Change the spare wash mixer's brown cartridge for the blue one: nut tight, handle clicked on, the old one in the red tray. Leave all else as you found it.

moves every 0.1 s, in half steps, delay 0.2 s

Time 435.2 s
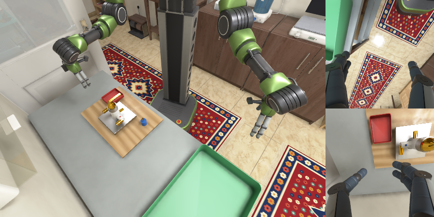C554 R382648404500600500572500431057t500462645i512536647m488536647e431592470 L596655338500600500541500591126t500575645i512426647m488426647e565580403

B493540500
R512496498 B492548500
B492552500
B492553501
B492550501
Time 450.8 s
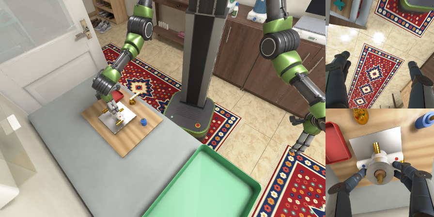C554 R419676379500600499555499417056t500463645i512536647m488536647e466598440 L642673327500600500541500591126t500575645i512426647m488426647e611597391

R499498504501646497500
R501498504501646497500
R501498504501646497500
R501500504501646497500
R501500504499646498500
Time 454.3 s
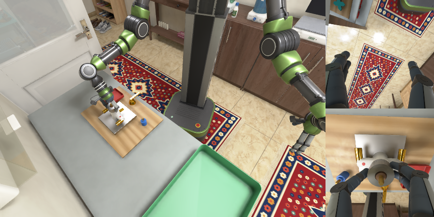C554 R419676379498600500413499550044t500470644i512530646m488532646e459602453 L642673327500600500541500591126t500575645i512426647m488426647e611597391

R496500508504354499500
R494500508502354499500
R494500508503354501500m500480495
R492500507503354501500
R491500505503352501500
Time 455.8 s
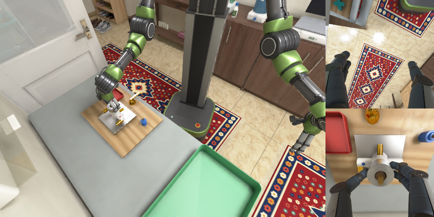C554 R419676380502600500586498449045t500469644i512530646m488532646e470603447 L642672327500600500541500591126t500575645i512426647m488426647e610597391

R496500493497356503500 L498502501
R496500495495370504500
R496500495495392504500t500519495i500485496m500484496
R498500494494424502500t500506499i500495499m500494499
R499500496496454501500t500499500i500501500m500501500
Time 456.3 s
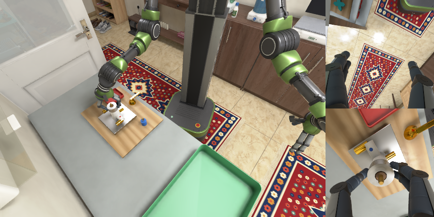C554 R418676380501600502588498547045t500469644i512530646m488532647e476611462 L642672327500600500541500591126t500575645i512426647m488426647e610597391

Rt500498500i500501500m500501500
R499500498498490501500t500496500i500502500m500502500
Rt500496500i500502500m500502500
Rt500498500m500502500
Rt500499500
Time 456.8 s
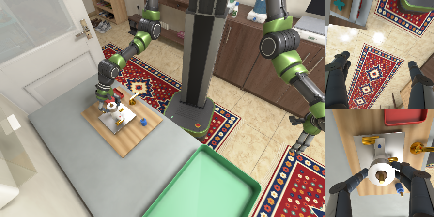C554 R418675379500600500566500575051t500467644i512534647m488535647e476612465 L642673327500600500541500591126t500575645i512426647m488426647e610597391

hold
R499502503499518498500i500499500m500499500
R499502503499548498500
R499502503500584500500
R501502502500614500500
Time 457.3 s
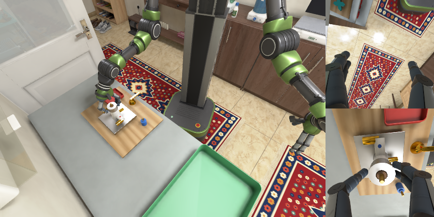C554 R418675379500600500570500572054t500465644i512536647m488537647e476612465 L642673327500600500541500591126t500575645i512426647m488426647e610597391

R499502503501634502500i500501500
R498500501501642502500t500499501
R496500501501646502500t500498501
R498498501501646502500
R497498503501646502500
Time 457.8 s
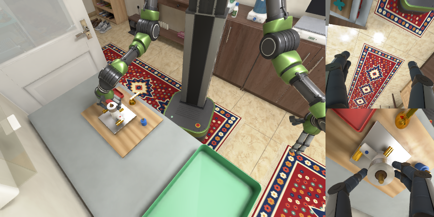C554 R419676380501600500600499496055t500464645i512536647m488536647e475609457 L642673327500600500541500591126t500575645i512426647m488426647e610597391

R499498504501646502500t500499500
R499500504503646501500
R499500504502646499500
R499498504502644499500
R499498504502644499500
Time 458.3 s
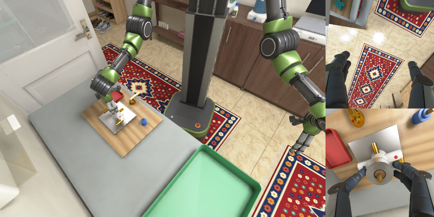C554 R419676379500600499546499411057t500463645i512536647m488536647e466598440 L642673327500600500541500591126t500575645i512426647m488426647e610597391

R499498504502644499500
R499498504501646497500
R500500506501646497500
R501500504499646498500
R501500502499646498500
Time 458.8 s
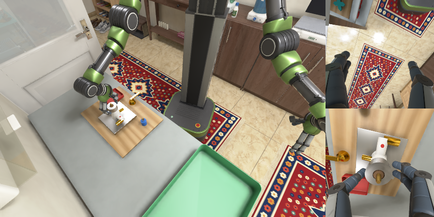C554 R419675379499600499447499415057t500462645i512536647m488536647e453582430 L642673327500600500541500591126t500575645i512426647m488426647e610597391

R501500502499646498500
R501500504499646498500
R503500503499644496500
R503500501499644496500
R501500502497646499500
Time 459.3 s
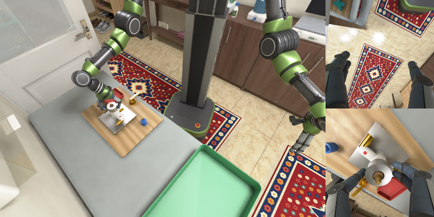C554 R418675379498600500400498503057t500462645i512536647m488536647e453593442 L642673327500600500541500591126t500575645i512426647m488426647e610597391

R501502502497646499500
R501502502497646499500
R501500502497646499500
R501500502498644501500
R500500500498636501500t500505500i500495500m500495500
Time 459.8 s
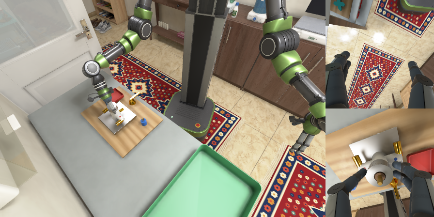C554 R418675379500600501453499588057t500462645i512536647m488536647e464607459 L642673327500600500541500591126t500575645i512426647m488426647e610597391

R500500500496624501500
R499500498496594501500t500505500i500495500m500495500
R499500498496556501500t500501500i500499500m500499500
Rt500515496i500488497m500487497
Rt500531489i500475493m500474493
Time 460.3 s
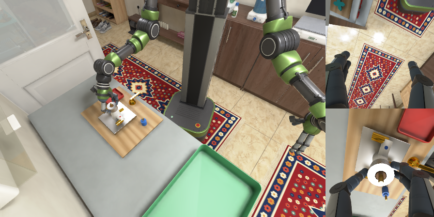C554 R418675379500600500537500593049t500467645i512532647m488534647e474612466 L642673327500600500541500591126t500575645i512426647m488426647e610597391

Rt500538483i500468489m500466489
Rt500533486i500471491m500469490
R502500499500496500500t500530488i500473492m500470491
R502500499500470500500t500527490i500475493m500472492
R502500499500438500500t500525491i500476493m500474493
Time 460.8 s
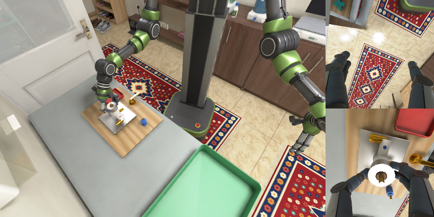C554 R418675379500600500543500590044t500471644i512531646m488533646e475612466 L642673327500600500541500591126t500575645i512426647m488426647e610597391

R504502501500402500500t500524492i500477494
R503502501499378498500i500478494m500475493
R503500501499362498500t500524492m500476494
R503500503497356499500i500479494m500477494
R503500503497354499500
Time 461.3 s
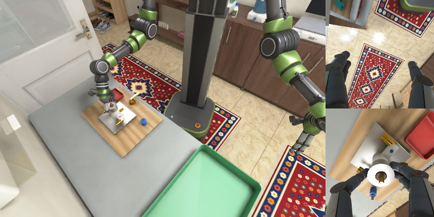C554 R418675379499600501488499599044t500470644i512530646m488533647e471611464 L642673327500600500541500591126t500575645i512426647m488426647e610597391

R502500506499354498500
R502500506499354498500
R500500506501354497500
R498500507501354497500
R496500508502354499500
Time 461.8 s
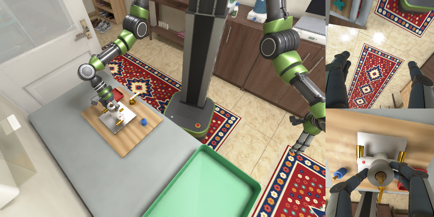C554 R419675379498600499409499540044t500469644i512530646m488532647e459602453 L642673327500600500541500591126t500575645i512426647m488426647e611597391

R496500508502354499500
R494500508504354499500i500482495m500479494
R494500508504354501500
R492500507503352501500t500525493m500480495
R492500507503352501500
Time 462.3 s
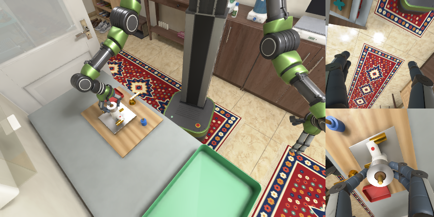C554 R420675379500600498419499442044t500468644i512529646m488531646e451587436 L642673327500600500541500591126t500575645i512426647m488426647e610597391

R489500506501354504500
R489500504501354504500
R488500502499354504500
R487500500499354504500
R487500500499354504500
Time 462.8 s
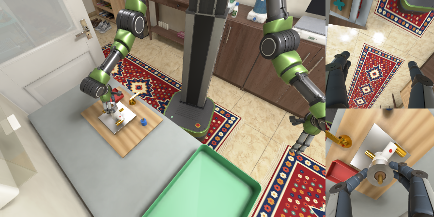C554 R420675380502600499510499400045t500468644i512529646m488531646e458588433 L642673327500600500541500591126t500575645i512426647m488426647e610598391

R489500497499354504500
R489500497497352505500
R490500495497352505500
R492500494495352504500
R494500494497354503500
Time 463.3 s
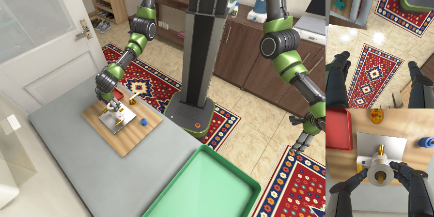C554 R419675380502600501591498458045t500469644i512529646m488532647e470603447 L642673327500600500541500591126t500575645i512426647m488426647e610597391

R494500494495356504500
R496500493495370504500
R496500493494390502500t500518496i500486497m500485497
R498500494494424502500t500506499i500495499m500495499
R498500494496454501500t500499500i500501500m500501500
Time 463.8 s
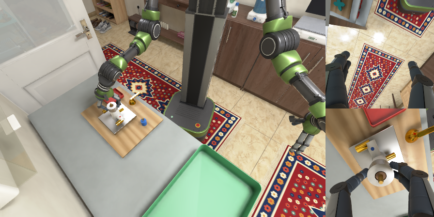C554 R418675380501600502584498554045t500469644i512530646m488532647e476611462 L642673327500600500541500591126t500575645i512426647m488426647e610597391

Rt500497500i500501500m500501500
R499502496498490501500t500496500i500502500m500502500
R499502498t500496500i500502500m500502500
Rt500498500m500502500
hold
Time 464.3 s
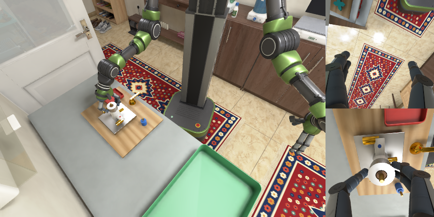C554 R418675379500600501566500575052t500466644i512535647m488536647e476612465 L642673327500600500541500591126t500575645i512426647m488426647e610597391

hold
R499500503500532500500i500498499
R499500503500568500500
R499500503500604500500
R499502503500626500500
R497500503499638503500
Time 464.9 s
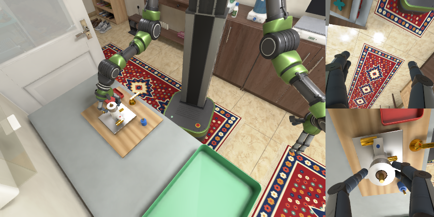C554 R418675379500600500576499565054t500464644i512535646m488537647e476612464 L642673327500600500541500591126t500575645i512426647m488426647e610597391

R496500501499644503500
R498500501499646503500i500502501
R498500501501646502500
R499500503503646501500
R499500503503646501500t500499501i500501500
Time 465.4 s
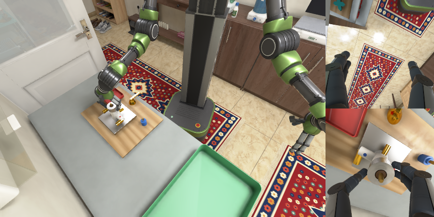C554 R418675379501600499597499475054t500464644i512535646m488537647e473607452 L642673327500600500541500591126t500575645i512426647m488426647e610597391

R499498504502646499500
R499498504502646499500t500499501
R500498506502646499500m500499500
R500498506502644499500t500499500
R500498506502644499500
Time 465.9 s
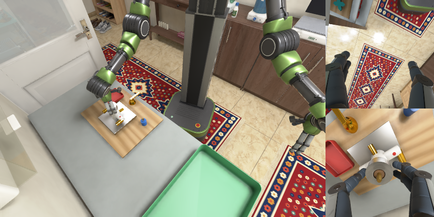C554 R419675379500600499527499404056t500463645i512537647m488537647e462593436 L642673327500600500541500591126t500575645i512426647m488426647e610597391

R499498504501646497500
R501500502501646497500
R501502502499646498500
R501502502499646498500
R501500504499646498500
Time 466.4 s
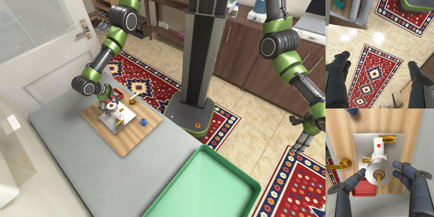C554 R419675379499600500431499428057t500462645i512537647m488536647e451583432 L642673327500600500541500591126t500575645i512426647m488426647e610597391

R501500502499644498500
R501500504499644498500
R503500501497646499500
R501500502497646499500
R501500502497646499500
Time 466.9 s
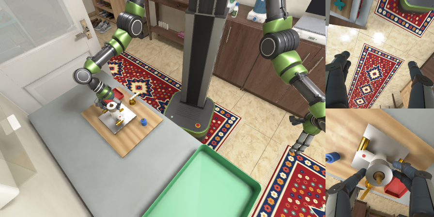C554 R418675379499600501403499523057t500462645i512537647m488536647e455598447 L642673327500600500541500591126t500575645i512426647m488426647e610597391

R501500502497646499500
R501502502497644499500
R501502502496642501500t500504500i500496500m500495500
R500500500496630501500t500505500i500495500
R499500498496612501500t500505500i500495500m500495500
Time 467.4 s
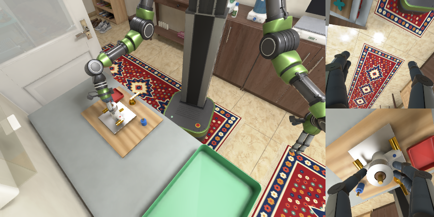C554 R418675379500600502472498596057t500462645i512537647m488536647e468609462 L642673327500600500541500591126t500575645i512426647m488426647e610597391

R499500498496576501500t500505500i500495500m500499500
R499500498t500515496i500489497m500487497
Rt500529489i500476493m500474492
Rt500535484i500470490m500467489
Rt500531487i500473491m500470490
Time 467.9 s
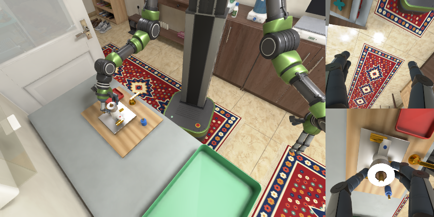C554 R418675379500600500541500591047t500469645i512532647m488534647e475612466 L642673327500600500541500591126t500575645i512426647m488426647e610597391

Rt500527490i500476493m500472492
R502498499500482500500t500524492i500478494m500474493
R502498499500452500500t500523492i500479494m500475493
R503496501499416498500t500522493i500480495m500476494
R503496501499386498500m500477494
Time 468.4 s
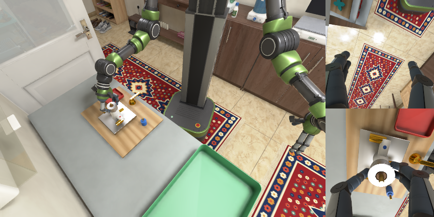C554 R418675379500600500541500591044t500471644i512531646m488533647e475612466 L642673327500600500541500591126t500575645i512426647m488426647e610597391

R503494501497366499500i500481495
R503494501497356499500
R503494503497354499500
R501494504497354499500
R501494504499354498500
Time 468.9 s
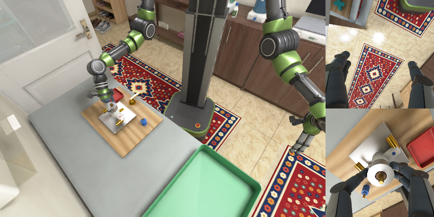C554 R418675379499600501466499594045t500469644i512530646m488532647e468609462 L642673326500600500541500591126t500575645i512426647m488426647e611597391

R499494504501352497500t500522493i500483495m500480494
R500494506501352497500
R498494507501354497500i500484496m500481495
R498494507502354499500t500523493m500481495
R496494508502354499500
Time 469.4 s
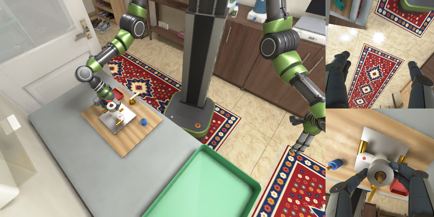C554 R419675379499600499402499518045t500468644i512529646m488531646e456598447 L642673327500600500541500591126t500575645i512426647m488426647e611598391

R494494508504354501500
R494494506504354501500
R492494507503354501500
R491494505503352501500
R489494504501354504500
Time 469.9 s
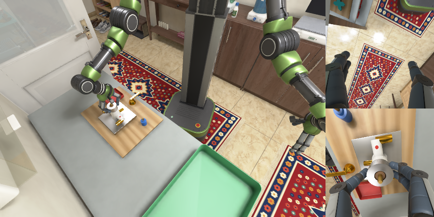C554 R420675379500600499434499425045t500468644i512529646m488531646e452584432 L642673327500600500541500591126t500575645i512426647m488426647e610598391

R488494502501354504500
R488494502499354504500
R489494499499354504500
R489494497499354504500
R489494497499352504500
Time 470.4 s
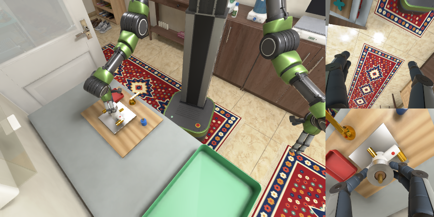C554 R420675380502600499532499405045t500468644i512529646m488531647e463594437 L642673327500600500541500591126t500575645i512426647m488426647e610598391

R491494497497352505500
R492494494497352505500
R492494494495354504500
R494494494497354503500
R496494493495362504500
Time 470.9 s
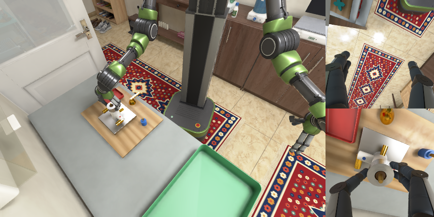C554 R419675380502600501598498480045t500469644i512530646m488532647e473607453 L642673327500600500541500591126t500575645i512426647m488426647e610597391

R496494495495374504500
R498494494494404502500
R498496494494444502500
R499498496
Ri500482495m500479494
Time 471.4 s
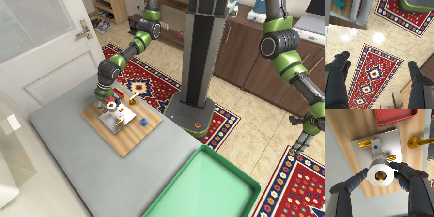C554 R418674380501600501574499567045t500469644i512530646m488532647e476612465 L642672327500600500541500591126t500575645i512426647m488426647e610597391

R497500499498498501500
hold
hold
R499480498500508500500
R499460498500516500500
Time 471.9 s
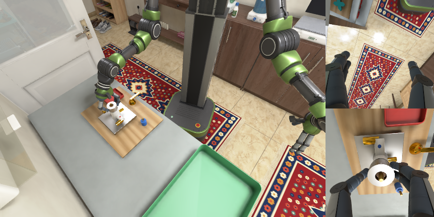C554 R418674379500600500566500575045t500470644i512530646m488532647e476612466 L642673327500600500541500591126t500575645i512426647m488426647e610597391

R500442500500524500500
R501434504499528498500
R504436505500528500500
R511446507500526500500
R537476515500528500500
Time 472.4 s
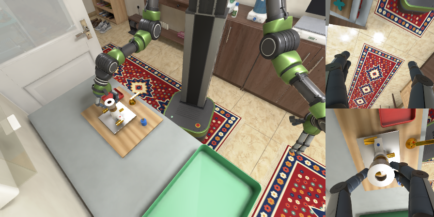C554 R418665379500600500575500566045t500469644i512530646m488532647e476612465 L642673326500600500541500591126t500575645i512426647m488426647e611597391

R563508523500530500500
R588544530500532500500
R600568534500532500500
R602584536500532500500
R601592536500530500500
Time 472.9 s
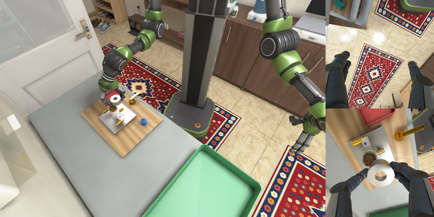C554 R429664382500600500587500549045t500469644i512530646m488532647e481614468 L642673327500600500541500591126t500575645i512426647m488426647e610597391

R595598534500530500500
R590600531499528498500
R579594529499526498500
R564586523499524498500
R544576517500518500500
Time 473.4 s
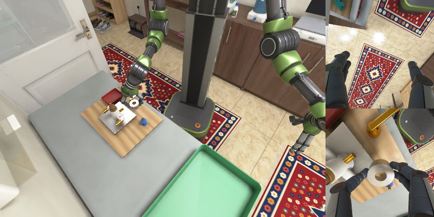C554 R450683388500600500596500529045t500469644i512530646m488532647e488616476 L642673327500600500541500591126t500575645i512426647m488426647e610597391

R525566511500514500500
R511554507
R503546503t500517495i500486496m500483496
R501530502t500506499i500495499m500494499
Rt500499500i500501500m500501500
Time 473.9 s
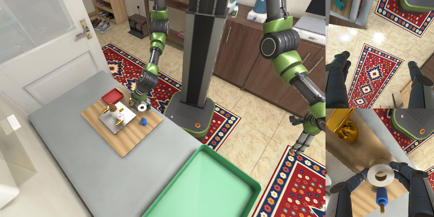C554 R457697391500600500598500518045t500469644i512530646m488532647e490616476 L642673327500600500541500591126t500575645i512426647m488426647e610597391

Rt500498500i500502500m500502500
Rt500498500i500503500m500503500
Ri500502500m500502500
Rm500501500
hold
hold
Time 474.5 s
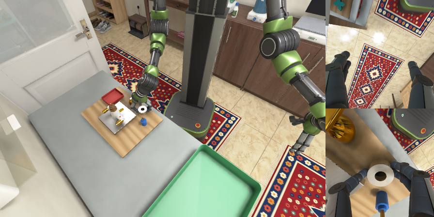C554 R458700391500600500598500518051t500466644i512533646m488535647e489616474 L642673327500600500541500591126t500575645i512426647m488426647e610597391

R499480503t500498500i500502500m500502500
R499460503500502500500
R491444499500510500500i500503500
R480440496500522500500t500498501
R461438490500532500500t500498501
R446438484500540500500t500503501i500496500m500496500
R434440480500544500500t500505500
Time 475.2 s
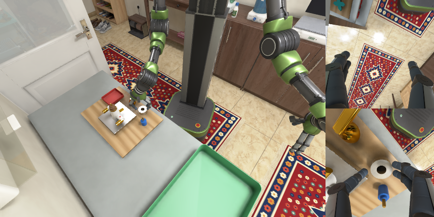C554 R456692391500600500599500513055t500464645i512536646m488537647e489616476 L642673327500600500541500591126t500575645i512426647m488426647e610597391

R425442478500546500500t500519496i500485498m500485498
R421442478500546500500t500505500i500497500m500496500
R419444478500546500500t500496501i500502501m500501500
R419446478500546500500
R421448478500546500500
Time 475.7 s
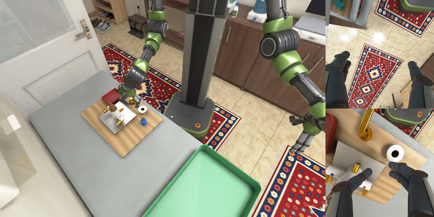C554 R443679386500600500598500483035t500475644i512527646m488527646e485614466 L642673326500600500541500591126t500575645i512426647m488426647e610597391

R423450477500546500500i500501500
R425454478500546500500
R433460482500542500500
R445468487500538500500
R459476490500532500500
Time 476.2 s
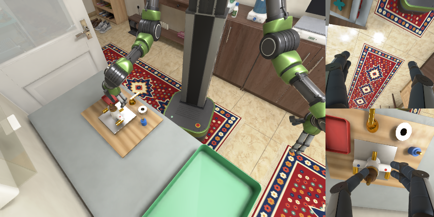C554 R427668382500600500587500451048t500467646i512532647m488532646e476608453 L642673327500600500541500591126t500575645i512426647m488426647e610597391

R473484494500526500500
R485492499501516502500
hold
hold
hold
